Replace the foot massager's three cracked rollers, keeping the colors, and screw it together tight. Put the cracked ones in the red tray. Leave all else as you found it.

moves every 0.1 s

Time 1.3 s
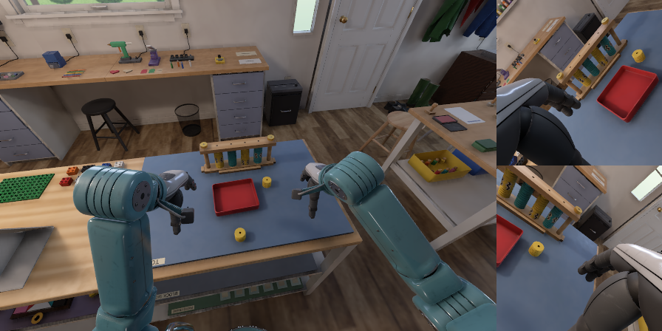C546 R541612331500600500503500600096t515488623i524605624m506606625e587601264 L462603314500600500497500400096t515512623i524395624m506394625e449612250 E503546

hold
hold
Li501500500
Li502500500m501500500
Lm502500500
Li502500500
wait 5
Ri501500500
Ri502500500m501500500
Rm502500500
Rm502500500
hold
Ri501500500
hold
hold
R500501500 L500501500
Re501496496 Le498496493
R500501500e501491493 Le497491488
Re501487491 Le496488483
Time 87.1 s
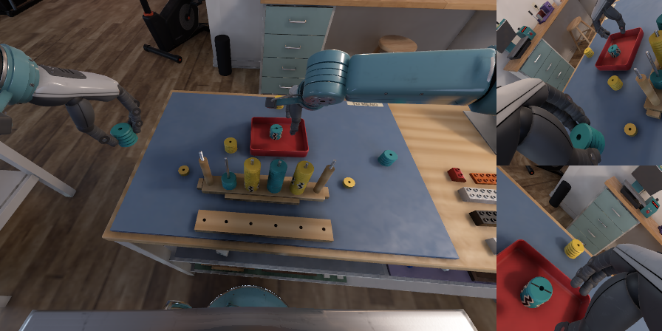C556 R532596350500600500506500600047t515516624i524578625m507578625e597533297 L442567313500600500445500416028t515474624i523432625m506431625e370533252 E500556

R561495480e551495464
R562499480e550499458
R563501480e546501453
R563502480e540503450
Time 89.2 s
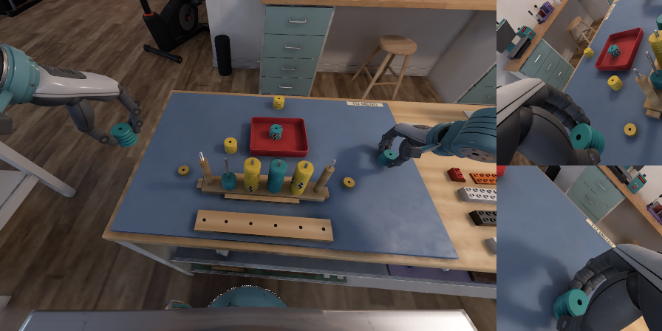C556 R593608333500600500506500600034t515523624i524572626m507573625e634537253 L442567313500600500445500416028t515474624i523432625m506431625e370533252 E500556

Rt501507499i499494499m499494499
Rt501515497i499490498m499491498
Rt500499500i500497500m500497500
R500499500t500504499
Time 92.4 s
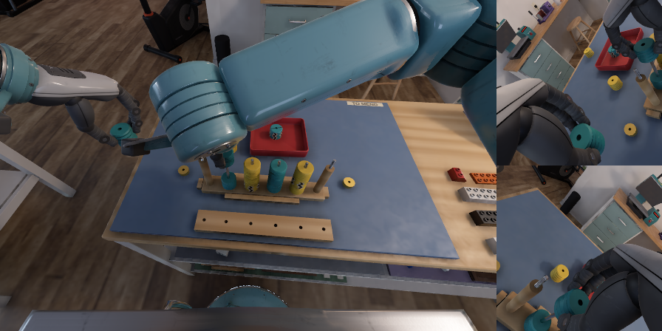C556 R488579310500600500506500600027t516525624i524567625m506569625e556520304 L442567313500600500445500416028t515475624i523432625m506431625e370533252 E500556

R500542500
R500534500t501514497i499493499m500493498
R500520499t500505499i499498499m500498499
R500508500t500499500i500501500m500501500
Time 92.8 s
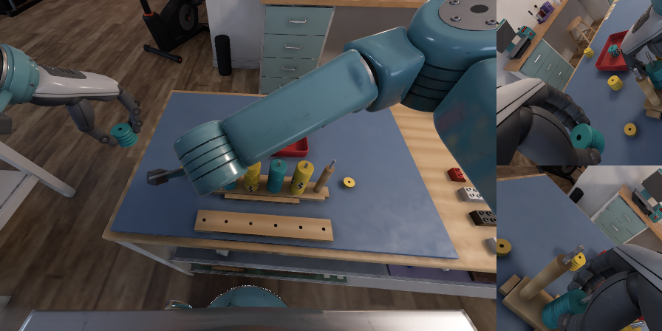C556 R488596310500600500506500600028t516525624i524567625m506569625e553527305 L442567313500600500445500416028t515475624i523432625m506431625e370533252 E500556

Rt500499500i500501500m500501500
Rt500498500i500502500m500502500
Rt500498500i500502500m500502500
Rt500494500i500507500m500506500
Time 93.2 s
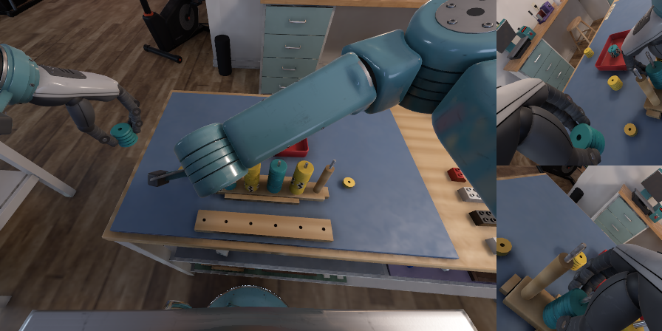C556 R488596310500600500505500600033t516522624i524570625m506572625e553528305 L442567313500600500445500416028t515475624i523432625m506431625e370533252 E500556

Rt500493500i500508500m500507500
Rm500505500
hold
R500498500
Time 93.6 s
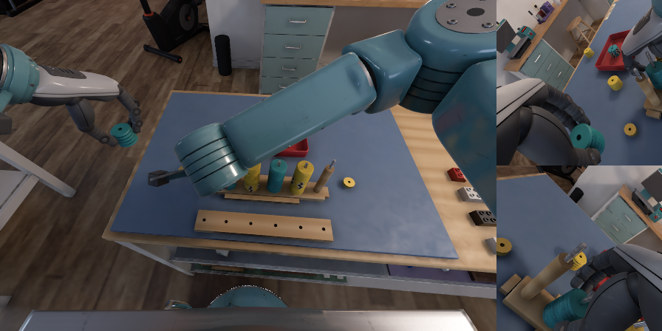C556 R488596310500600500506500600046t516516624i524577625m506578625e553528305 L442567313500600500445500416028t515475624i523432625m506431625e370533252 E500556

R500488500
R500475500
R501463500e506477497
R501457500e507474496 L501500500
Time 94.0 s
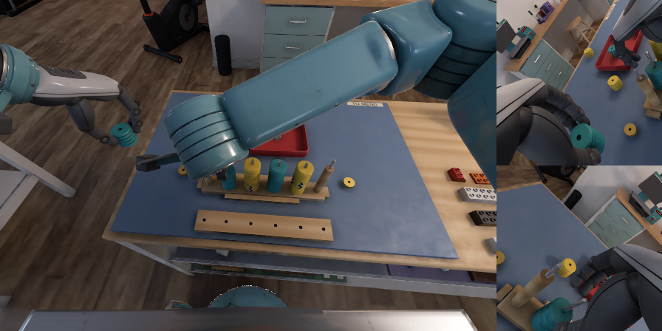C556 R488584310500600500506500600046t516516624i524577625m506578625e555523305 L442567313500600500445500416028t515475624i523432625m506431625e370533252 E500556

R506460500500498500500e511475495 L509500499500497500500
R514467500500496500500e520482496 L520500499500493500500
R532473502500493500500e542486495 L536500498500489500500
R551477503500489500500e566490490 L548500497500485501500
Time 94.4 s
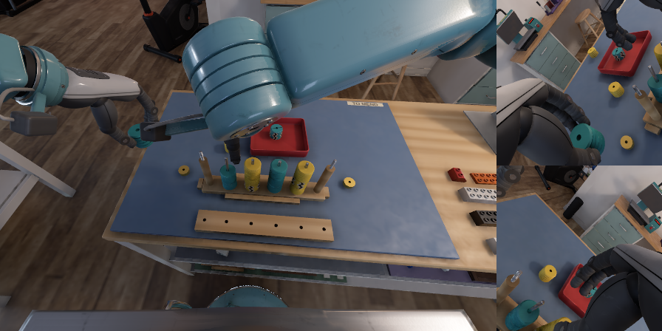C556 R498571311500600500498500600046t516516624i524577625m506578625e566514303 L453567312500600500456500410028t515475624i523432625m506431625e374532260 E500556

R563481503500486500500e581495481 L557500496500482501500
R567485503499484500500e587503470 L560499497500480500500
R568489503499484499500 L558499497501480499500
R569493502500484499500 L554500496501482499500
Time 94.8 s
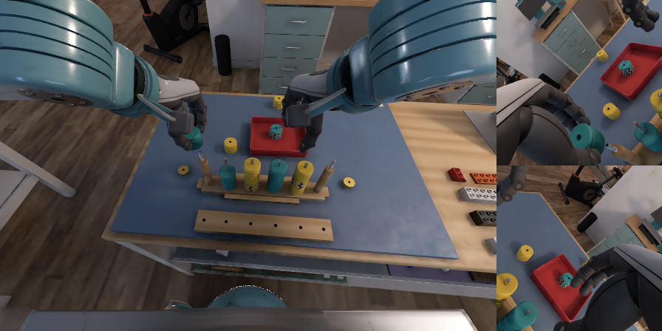C556 R526565312500600500475500597046t516516624i524577625m506578625e601515292 L477567311500600500482500402028t515475624i523432625m506431625e396527287 E500556

R568497502500484500500 L543500496500486500500
R564501503500485500500 L530499497500491500500
R550505503500489499500 L515500499500495500500
R533509502500493499500
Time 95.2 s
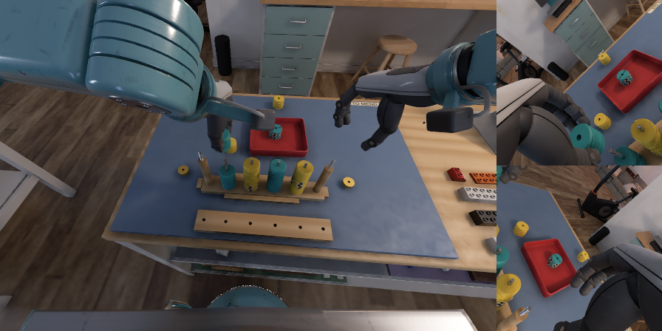C556 R549566314500600501457499590046t516516624i524577625m506578625e627525268 L488567311499600500495500400028t515475624i523432625m506431625e414525297 E500556

R516508501 L500500500500500499500
hold
R501501500 L500500500
hold
L500502500
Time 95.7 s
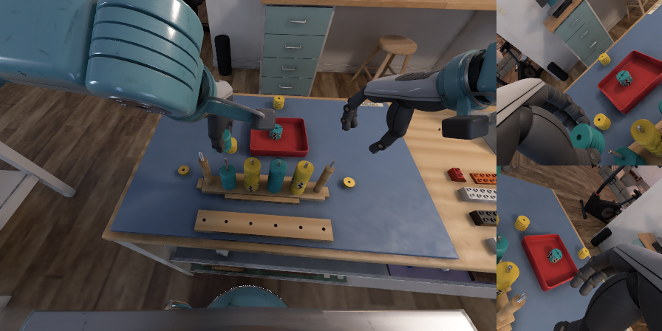C556 R552567314500600500455500589046t516516624i524577625m506578625e630527263 L488567311500600500494500400028t515475624i523432625m506431625e415525297 E500556

L501509499
R500500500500499500500 L502517498
L502520498
R500500500500500500500 L501520499e501508501
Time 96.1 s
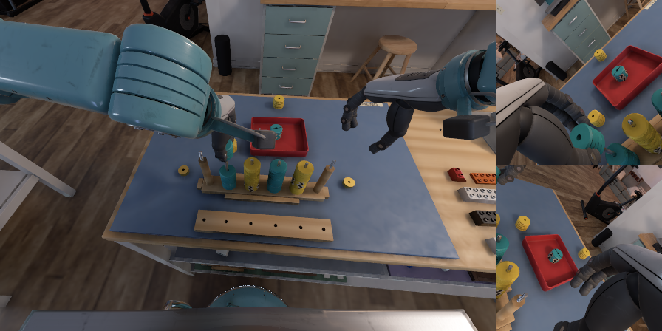C556 R552567314500600500455500589046t516516624i524577625m506578625e630527263 L489574310500600500494500400028t515475624i523432625m506431625e415529298 E500556

Re499496500 L500523500
L499527500
L500527500
L500524500t501485496i499506499m500509497
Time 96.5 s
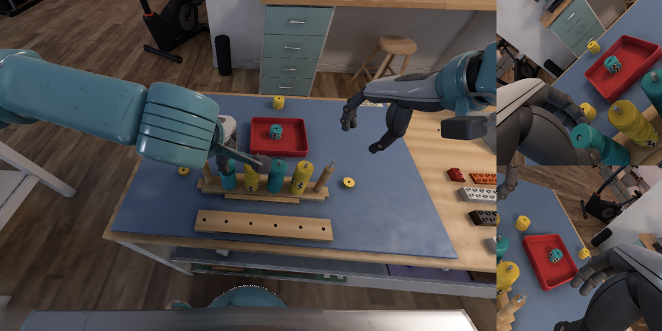C556 R552568314500600500455500589046t516516624i524577625m506578625e630527263 L489585310500600500494500400028t515475624i523432625m506431625e415534298 E500556

L500516500t500494499i500502500m500503499
R500499500 L500507500t500501500i500499500m500499500
Lt500501500i500499500m500499500
L500501500t500502500i500498500m500498500
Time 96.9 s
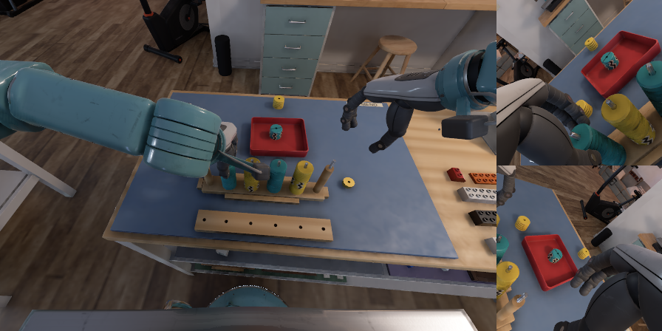C556 R552567314500600500455500589046t516516624i524577625m506578625e630527263 L489588310500600500494500400032t515477625i523431626m506429625e415537298 E500556

Lt500502500i500498500m500498500
Lt500505500i500495500m500495500
Lt500508500i500492500m500493500
Lt500506500m500495500
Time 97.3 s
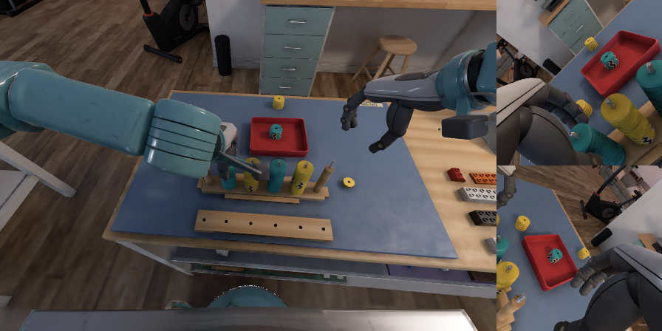C556 R552567314500600500455500589046t516516624i524577625m506578625e630527263 L489588310500600500494500400043t515482625i523424626m506424625e415537298 E500556

hold
hold
L500490500
L500476500
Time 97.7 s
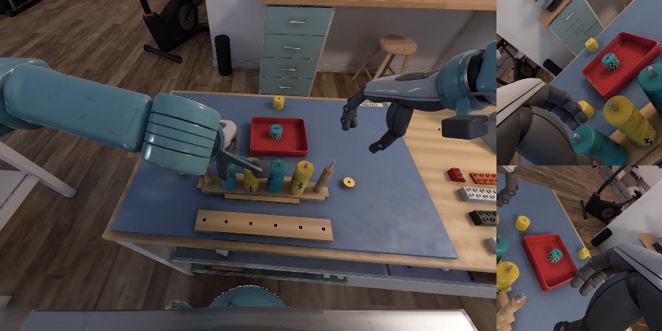C556 R552567314500600500455500589046t516516624i524577625m506578625e630527263 L489585310500600500494500400047t515484625i523422626m506423625e415536298 E500556

L503469499
L507469499
L520478498e524479505
L535490497e539475507
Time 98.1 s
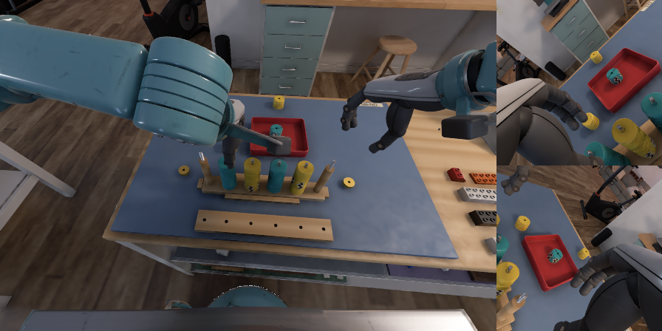C556 R552567314500600500455500589046t516516624i524577625m506578625e630527263 L495574310500600500494500400047t515484625i523422626m506423625e420529300 E500556

L533507497e537488506
L519522499t500496500i500502500m500501500e522506504
L506530500t500493500i500507500m500507500
L501531500i500512500m500511500
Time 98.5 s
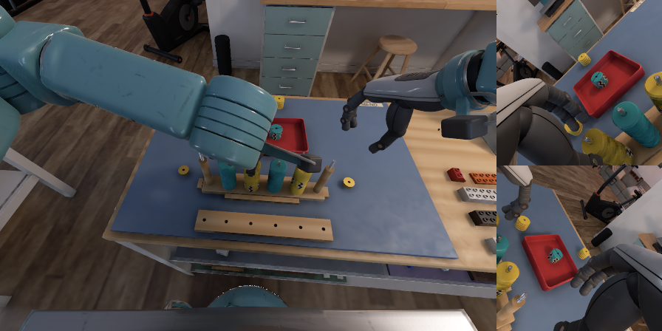C556 R552567314500600500455500589046t516516624i524577625m506578625e630527263 L502584309500600500494500400039t515480625i523426626m506426625e430529302 E500556

L501523499t500494500i500506500m500505500
L500511499t500495500i500506500m500505500
L500503500t500499500m500501500
Lt501492498i500506498m500505498
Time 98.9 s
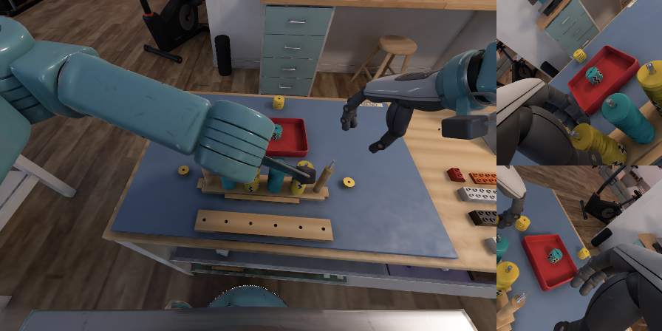C556 R552567314500600500455500589046t516516624i524577625m506578625e630527263 L503588309500600500494500400031t515477625i524432626m506431626e430533302 E500556

Lt501485496i499509497m500508497
Lt502481495i499510497m500510497
Lt501487497i499507499m500506498
L499491500
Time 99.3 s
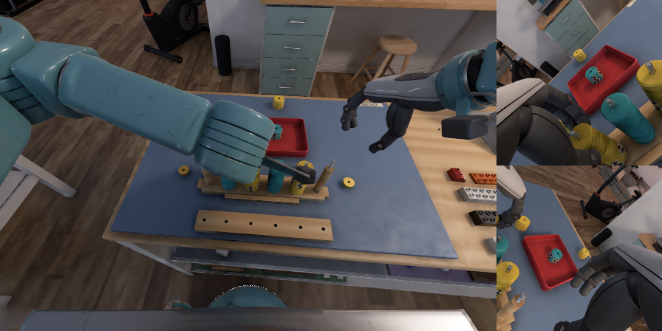C556 R552567314500600500455500589046t516516624i524577625m506578625e630527263 L502588309500600500494500400029t515476624i524432626m507431625e430533302 E500556

L500478500
R500500500 L500466500i499507498
L500460500e499475497
L493468505500499500500
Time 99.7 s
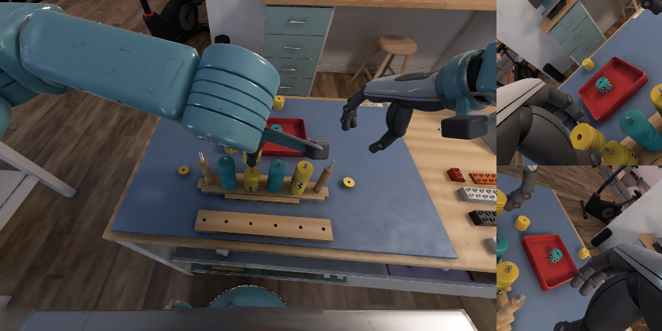C556 R552568314500600500455500589046t516516624i524577625m506578625e630527263 L502574310500600500494500400029t515476624i524433625m507432625e429526302 E500556

L485482512500497500500m500507498
R491500504500503500500 L472500522500494500500
R479500509500507500500 L461515531500493500500
R461500511500512500500 L454527537500492500500m499506498
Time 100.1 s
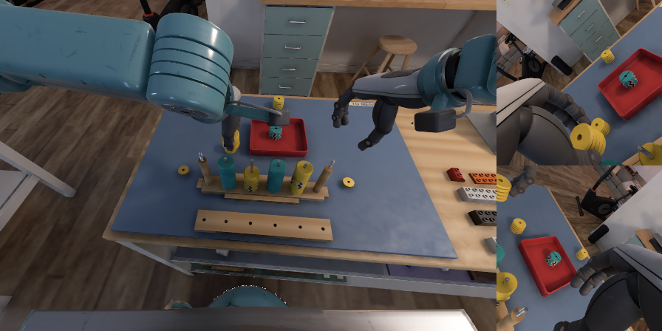C556 R546568316500600500461500592046t516516624i524577625m506578625e627525268 L489575320500600500503500400029t515476624i524433625m507432625e418526299 E500556

R444500510500516500500 L452533538500491500500e458519486
R434502504500519500500e432478567 L453537536500491500500e464519485
R431505497500521500500e419480560 L455541535500492500500t501485496i499508498m500507498e471521486
R434510488500520500500e414487548 L460544531500493500500t502483495m500508497e476522487
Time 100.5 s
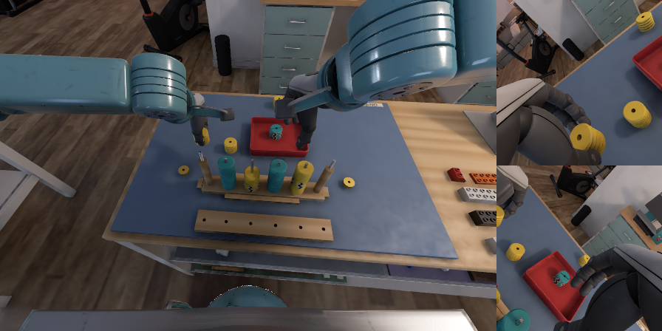C556 R519569316501600500488500599046t516516624i524577625m506578625e600517294 L469592334500600499515499401028t515476624i524433625m506432625e403534292 E500556

R439515481500518500500e415495535 L466544526501494500500t502481495i498509498m500509497e485521490
R455520482501513500500e435504522 L478538517501496500500t502482495
R473525487501508501500e459511512 L491531507t502484496m500508497
R489534493e479517507 L499520502t501493499i500504499m500504499
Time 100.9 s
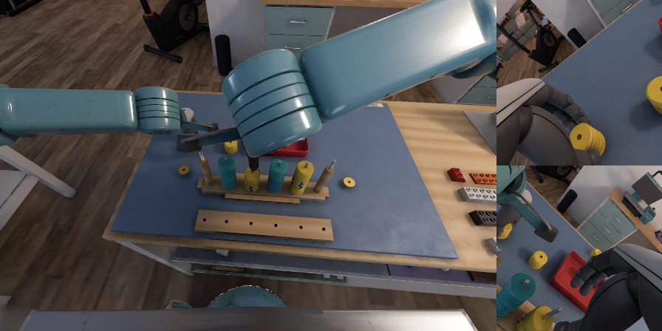C556 R503578310501600500506500600046t516516624i524577625m506578625e572518304 L461607340500600499520499402028t515475624i523433626m506432625e399542289 E500556

R497543497t500502500i500499500m500499500 L501509500t500501500i501500500m500499500
R499543499t500507500i500493500m500494500 Li501499500
R500536500t500511500i500489500m500489500 L501501500500499500500t500501500i500498500m500498500
R500523500t500505500i499498500m500498500 Lt500501500i500497500m500498500
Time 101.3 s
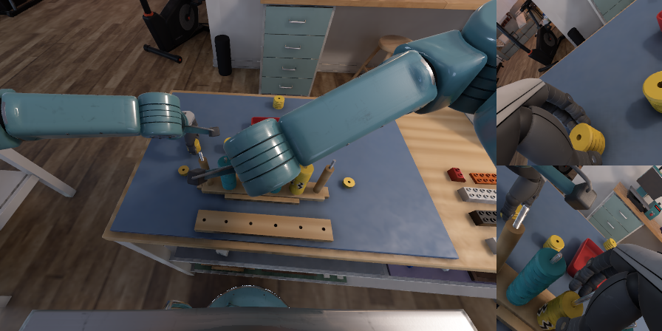C556 R502593309500600500505500600036t516521624i524572625m506573625e568528306 L461608340500600500520500402032t515478624i524431626m506430625e399543289 E500556

R501510500t499499500i499499500m500499500 L500500500t500503500i500496500m500496500
Rt500501500i499498500m500499500 Lt500507500i500491500m500492500
Rt500509498i500493499m500493499 Lt500506500m500494500
R500500500t501517496i499490498m500490497 Lm500496500
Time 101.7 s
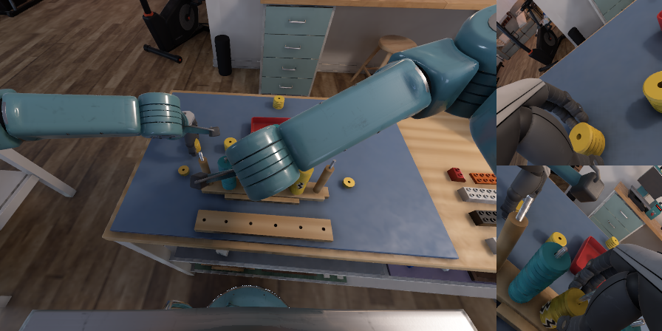C556 R502596309500600500505500600030t515524624i524569625m506569625e568530306 L461608340500600500521500402046t515483624i524423626m506423625e399543289 E500556

Rt501519495i499490497m500491497
Rt502519495i499490497m499491497
R500492500
R500480500
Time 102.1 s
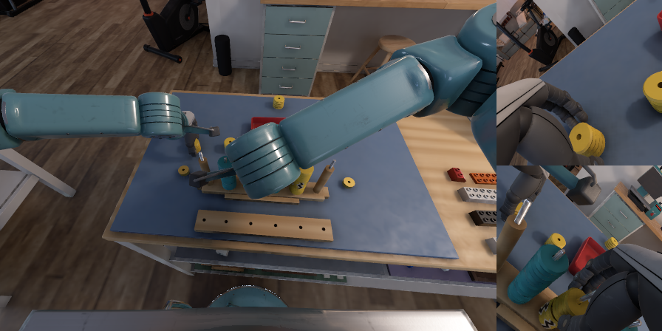C556 R502594309500600500505500600028t515525624i524568625m506568625e569529306 L461608340500600500521500402047t515484624i524422626m506422625e399543289 E500556

R500467500e503477497
R500457500
R500456500 L500491500
R501460500 L501478500
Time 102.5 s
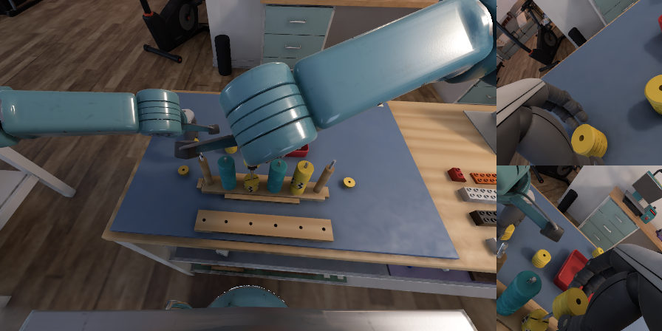C556 R502576309500600500505500600028t515525624i524568625m506568625e571519304 L461605340500600500521500402047t515484624i524422626m506422625e399543289 E500556

R509468504499498499500 L508467498500502500500
R520476509500496499500 L519460495500504500500
R537484513500492500500e551495485 L534457488500506500500e520477512
R552489515500488500500e570502475 L546457480500508501500e527475515
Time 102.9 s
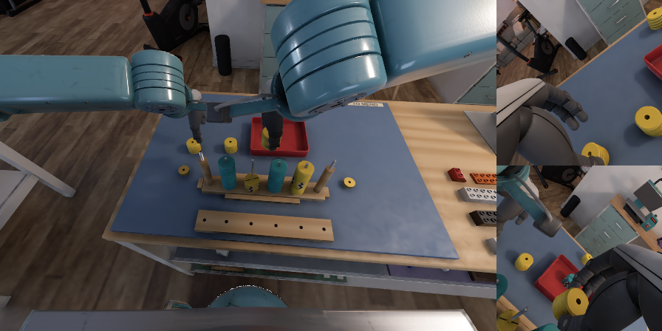C556 R514567314501600500496500600028t515525624i524568625m506568625e583515300 L471588337500600500514500401047t515484624i524422626m506422625e402535292 E500556

R562493513500486500500e579510463 L551461470500509501500e534478516
R565496509500485500500e578517452 L551468462499509500500e537482515
R565499504500485500500e572520443 L548475456499509500500e538484513
R566501500500485500500e563522434 L545481453500509500500e540486511
